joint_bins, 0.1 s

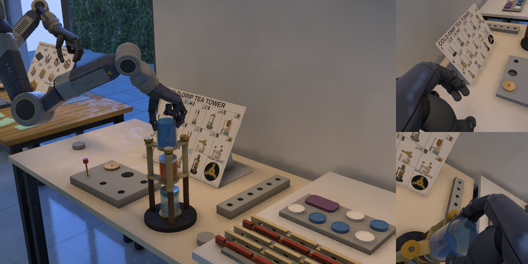R joints 66 38 -24 79 37 -83 -32, 464 -530 312, -1 2 -100, 100 -9 -1, 51, tips 15 14 124, 24 80 126, 6 80 125, -10 43 56, -22 42 51. L joints 26 33 -14 98 54 -107 -13, 463 157 396, -24 -35 -91, -82 58 0, 32, tips 15 -24 124, 24 -70 125, 6 -70 125, -10 -40 66, -21 -39 60. Torso joints 735. Base. Camera -240 -1643 772, 56 76 -35, 80 -60 -2

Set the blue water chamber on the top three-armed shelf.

128 128 128 128 128 128 128 98 127 119 129 129 131 129 128 130 129 128 128 128 128 128 128 128 128 128 128 128 128 128 85 128 128 128 128 128 128 128 128 128 128 128 128 128 128 128 128 128 128 128
